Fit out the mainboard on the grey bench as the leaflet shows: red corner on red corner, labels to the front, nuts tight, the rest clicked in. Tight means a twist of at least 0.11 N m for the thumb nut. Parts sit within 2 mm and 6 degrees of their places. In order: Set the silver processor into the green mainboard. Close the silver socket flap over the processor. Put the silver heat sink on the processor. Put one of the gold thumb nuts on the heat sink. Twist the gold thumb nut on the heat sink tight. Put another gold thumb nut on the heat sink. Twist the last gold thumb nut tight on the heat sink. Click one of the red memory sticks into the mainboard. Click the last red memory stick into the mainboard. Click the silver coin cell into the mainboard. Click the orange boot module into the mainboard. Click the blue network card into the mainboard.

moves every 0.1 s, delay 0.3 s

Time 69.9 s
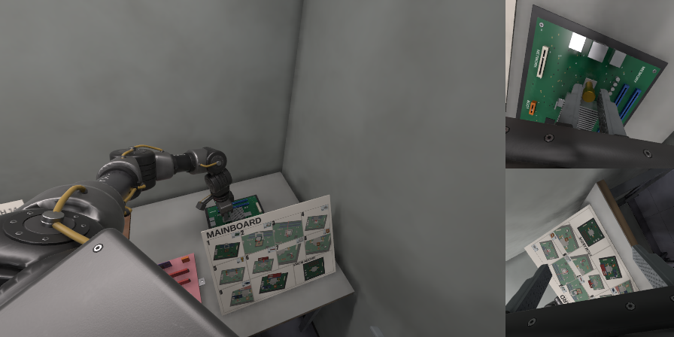C543 R561662270494551586484584449110e578630146 L467691380500600500437500578022e421597350 E534543

L500500500500459500478
L500500500500476500500
L500500500
hold
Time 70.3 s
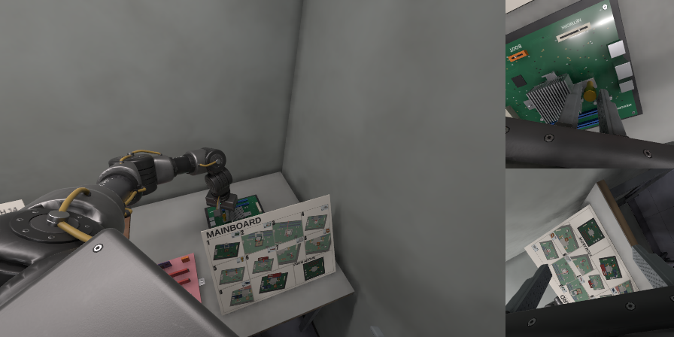C543 R561661270494551586484584449110e578630146 L467691380500600500400500510022e421600348 E534543

hold
hold
L500500500500502500500
L500502500500515500500
L500503500500531500500
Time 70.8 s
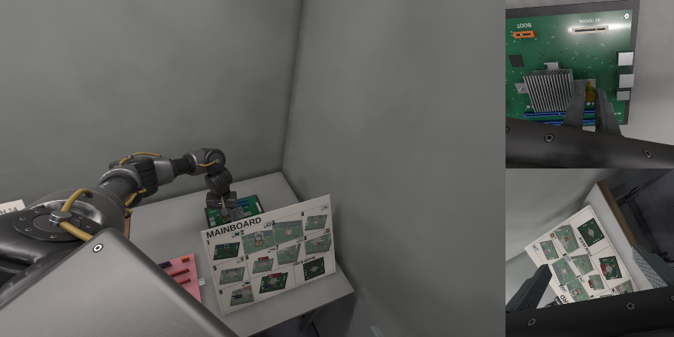C543 R561661270494551586484584449110e578630146 L467691380500600500400500496014e421601348 E534543

L500503500500546500500
L500503500500555500500e501490506
L500503500500559500500
L500503500500560500500
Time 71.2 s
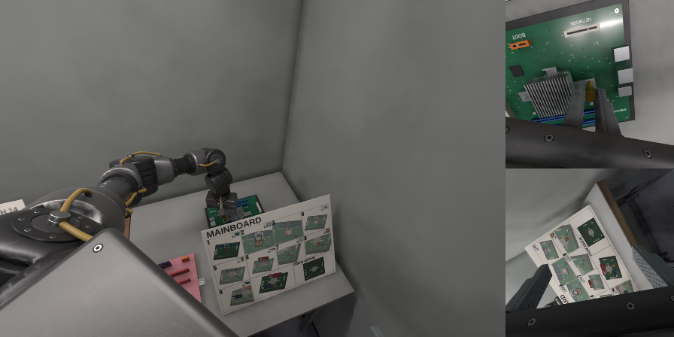C543 R561661270494551586484584449110e578630147 L467691380500600500403500526014e421599349 E534543

L500503500500560500500
L499503500500560500500
L499503500500560500500
L499503500500560500500
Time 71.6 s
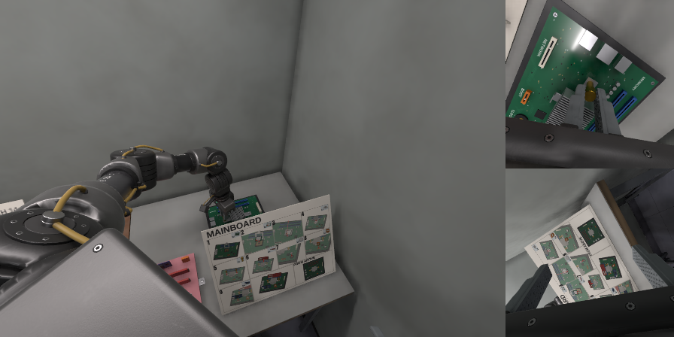C543 R561662270494551586484584449110e578630147 L467691380500600500455500589014e421595352 E534543

L500503500500560500500e504489506
L500503501501560500500
L500503501501561500500
L500503501500560500500
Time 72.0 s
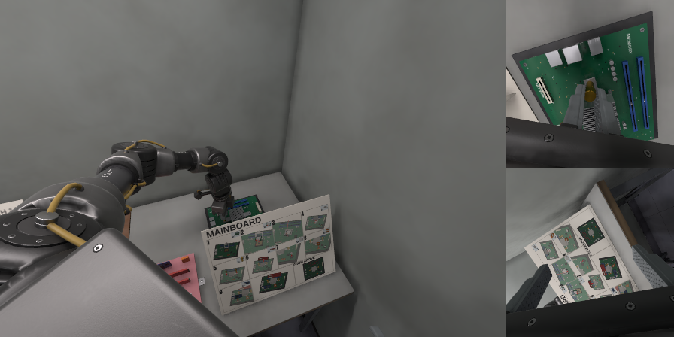C543 R561662270494551586484584449110e578630147 L467691380500600499538500593014e422591354 E534543

L500503501500560500500
L500503501500560500500
L500503501500560500500
L500503501500560500500
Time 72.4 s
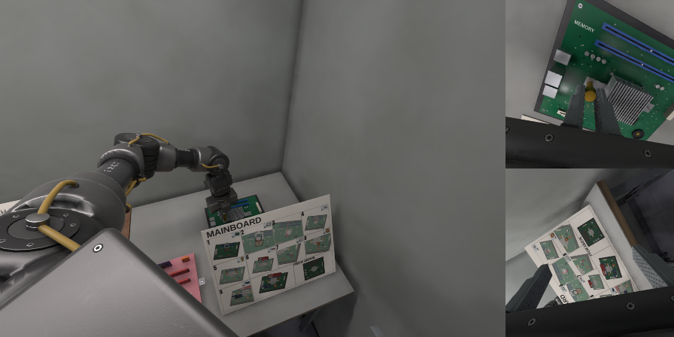C543 R561662270494551586484584449110e578630147 L467691380500600500595500531014e424587356 E534543

L500503501500560500500e506489505
L500503501500561500500
L500503501500560499500
L500503501500560499500
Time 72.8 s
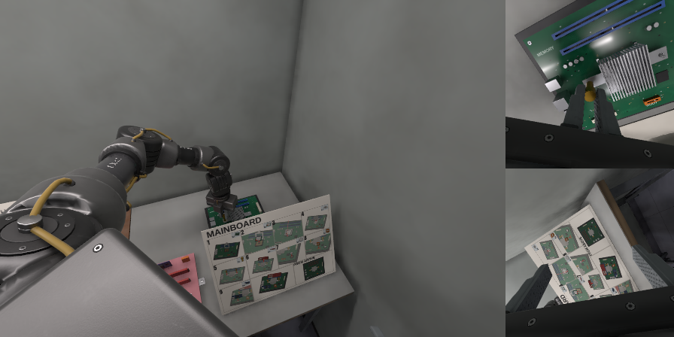C543 R561662270494551586484584449110e578630147 L467691380500600500586500448014e426583358 E534543

L501503501500560500500
L501503501500561500500
L501503500500560500500e510489504
L501503500500558500500
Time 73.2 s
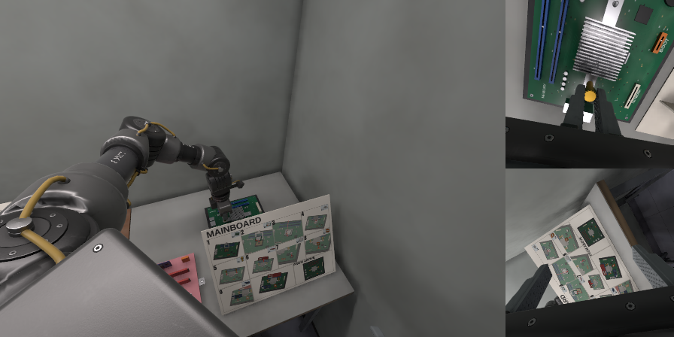C543 R561661270494551586484584449110e578630147 L467691380500600500517500401014e428579360 E534543

L500503500500552500500
L500503500500542500500
L500503500500525500500
hold
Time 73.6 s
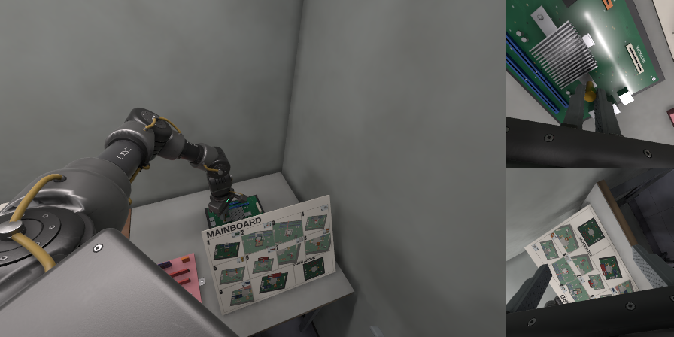C543 R561662270494551586484584449110e578630147 L467692380500600500438500422014e432575361 E534543

L500503500500502500500
hold
L500503500500500500510
L500503500500500500508
